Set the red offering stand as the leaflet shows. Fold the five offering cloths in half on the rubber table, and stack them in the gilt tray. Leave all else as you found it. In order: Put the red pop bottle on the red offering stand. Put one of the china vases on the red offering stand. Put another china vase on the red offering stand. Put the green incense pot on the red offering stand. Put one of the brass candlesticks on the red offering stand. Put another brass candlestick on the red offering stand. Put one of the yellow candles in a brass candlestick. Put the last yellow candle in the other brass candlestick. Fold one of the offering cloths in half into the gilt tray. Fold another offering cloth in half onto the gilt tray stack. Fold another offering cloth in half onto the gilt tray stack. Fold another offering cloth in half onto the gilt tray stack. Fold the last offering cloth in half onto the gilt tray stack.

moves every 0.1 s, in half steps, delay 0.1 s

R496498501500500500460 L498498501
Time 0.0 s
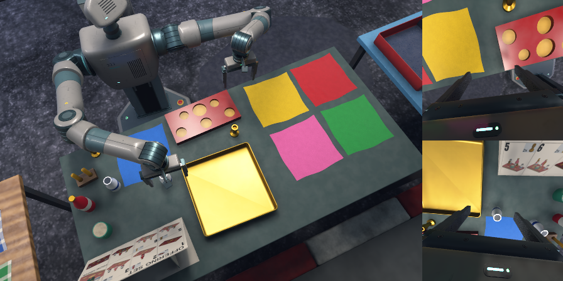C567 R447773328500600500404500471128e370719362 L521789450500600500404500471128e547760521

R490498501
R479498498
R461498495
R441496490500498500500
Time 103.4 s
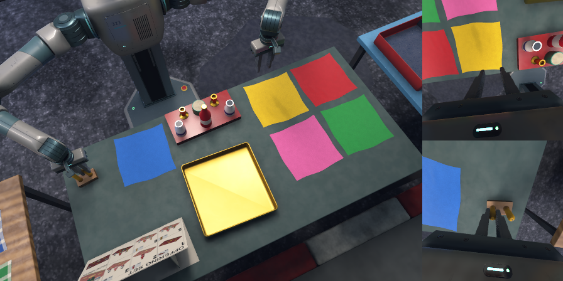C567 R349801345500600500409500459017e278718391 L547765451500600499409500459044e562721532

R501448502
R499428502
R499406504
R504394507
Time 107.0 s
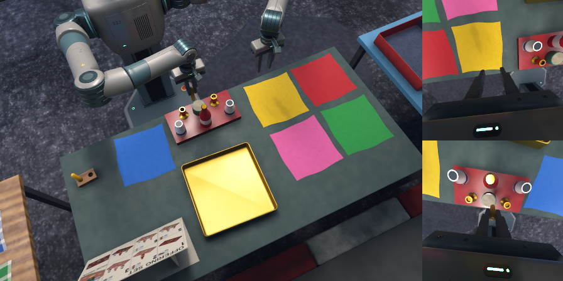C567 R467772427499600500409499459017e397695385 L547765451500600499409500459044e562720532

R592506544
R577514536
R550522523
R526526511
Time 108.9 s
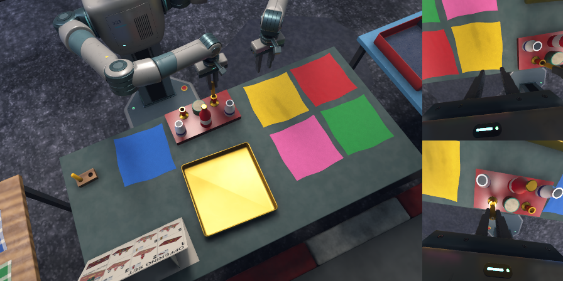C567 R490777437500600500409500459017e416699397 L547765451500600499409500459044e562720532

R501508496
R499510498
R498510501
R498508501
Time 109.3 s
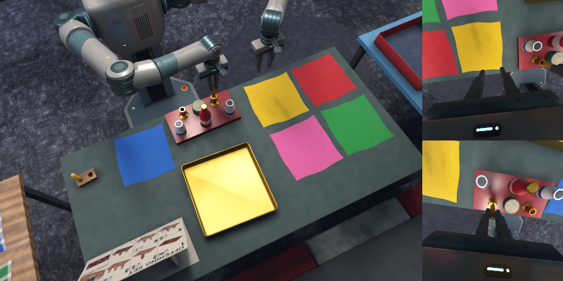C567 R491779436500600500409500459017e416700396 L547765451500600499409500459044e562720532

R496508501
R496506501
R496508501
R498508501
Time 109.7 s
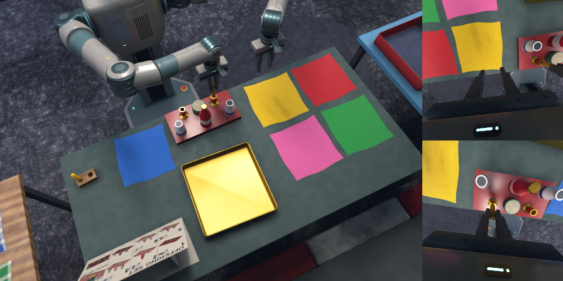C567 R491781436500600500409500459017e416701396 L547765451500600499409500459044e562720532

R498508501
R498508501
R496508501
R496510501
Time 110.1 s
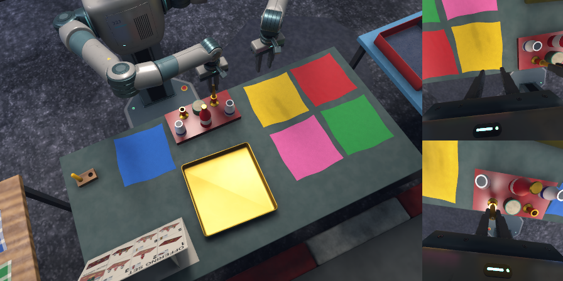C567 R491782436500600500409500459017e416702396 L547765451500600499409500459044e562720532

R496512501
R498496501
hold
hold
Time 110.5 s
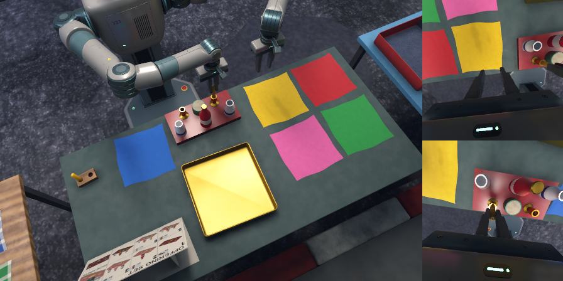C567 R491783436500600500409500459017e416703396 L547765451500600499409500459044e562720532

R496494501
hold
hold
hold
R498498501500500500492
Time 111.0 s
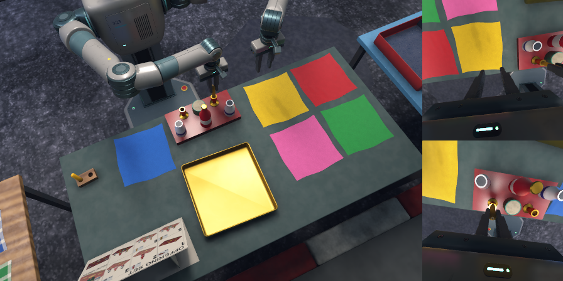C567 R491783436500600500409500459017e416703396 L547765451500600499409500459044e562720532

hold
R496500501
R496502501
R496502501
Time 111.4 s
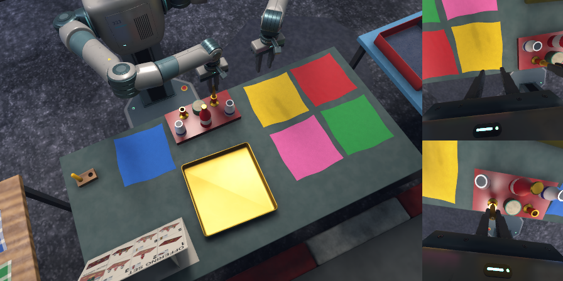C567 R491783436500600500409500459017e416703396 L547765451500600499409500459044e562720532

R496502501
R498504501
R498506501
R498508501
R498510501
R496510501
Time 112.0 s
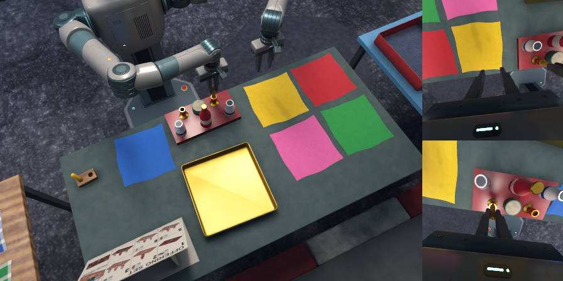C567 R491783436500600500409500459017e416703396 L547765451500600499409500459044e562720532

R496510501
R496510501
R498510501
R498510501
